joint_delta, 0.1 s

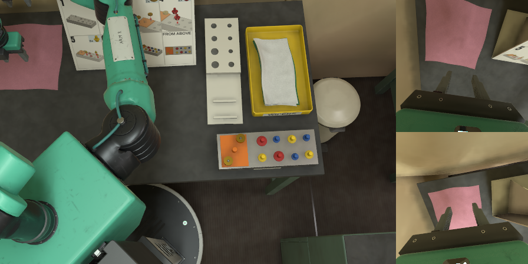R joints 74 38 -72 65 -105 92 -110, 737 -339 1030, 1 0 -100, -70 -72 0, 50. L joints 82 -13 -90 57 83 -87 25, 598 -205 1031, 0 0 -100, -71 -71 0, 50. Torso joints 759. Base. Camera -190 -179 2221, 17 -19 -97, -73 -68 0

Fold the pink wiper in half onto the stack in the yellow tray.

R498497499494499497498500 L497500499498499502498500 B500500500
